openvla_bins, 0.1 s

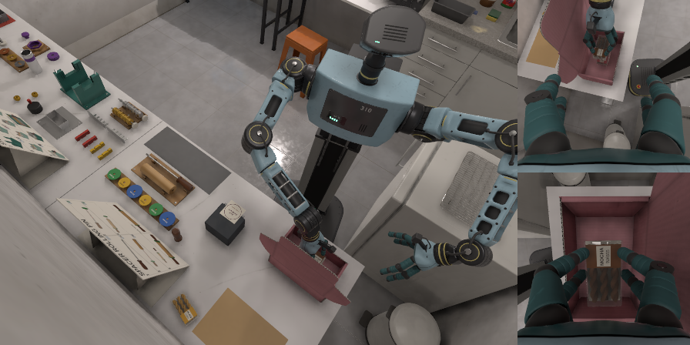R 202 302 1161, 22 70 68, -61 64 -46, 36, tips 19 -27 129, 19 26 130, -19 33 131, -19 -33 131. L 404 253 979, -65 22 73, 41 -71 58, 112, tips 19 66 131, 19 -66 131, -19 -66 131, -19 66 131. Base. Camera 1253, 7 -54 -84

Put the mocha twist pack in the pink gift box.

125 132 136 128 128 128 49 128 128 128 128 128 128 128 128 128 128 128 128 128 128 128 128 128 128 255 128 128 128 128 128 128 128 128 128 128 128 128 128 128 128
